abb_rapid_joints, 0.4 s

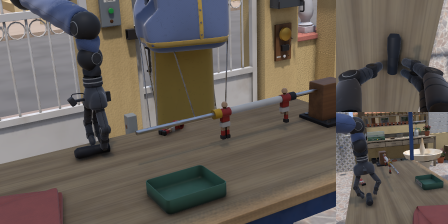R joints 90 49 -103 86 -74 -1 -73, 852 -414 844, 7 1 -100, -94 -35 -7, 48, tips 0 -36 176, 15 34 178, -15 35 178. Torso joints 701. Camera 2247 -328 1378, -95 9 -31, 12 99 -7
MoveAbsJ [90.3,48.6,-102.9,85.7,-73.9,-1.5,-73.1], vmax, fine, tool0;
g_MoveTo 47.7;
Set_thumb [0.0,-35.6,176.4];
Set_index [15.2,34.5,178.4];
Set_middle [-15.2,34.7,178.3];
Set_torso [701.3];

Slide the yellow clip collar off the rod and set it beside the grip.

MoveAbsJ [91.3,46.1,-101.5,89.7,-73.4,-3.0,-66.7], vmax, fine, tool0;
g_MoveTo 52.8;
Set_thumb [0.0,-37.8,176.3];
Set_index [15.2,36.9,178.3];
Set_middle [-15.2,37.0,178.2];
Set_torso [710.5];
